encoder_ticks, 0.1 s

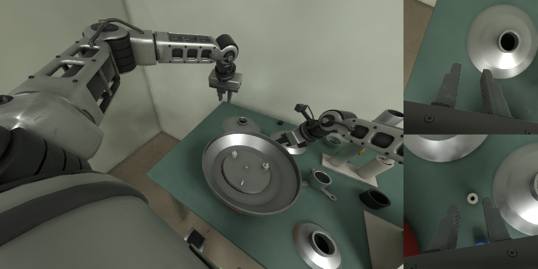R joints 85 13 -107 58 -72 44 -23, 601 -1 73, 23 44 -87, 88 -48 -1, 31. L joints 102 43 -105 82 -96 72 51, 585 262 189, 34 6 -94, 17 -98 0, 27. Torso joints 334. Base. Head 35 45. Camera 107 47 489, 58 41 -71, 57 -82 0
3020,2200,835,2713,1225,2554,1787,31,3207,2536,855,2986,957,2862,2631,27,334,0,0,2048,2447,2560

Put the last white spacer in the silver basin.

3008,2194,834,2702,1221,2541,1785,31,3207,2536,855,2986,957,2862,2631,27,334,0,0,2048,2447,2560
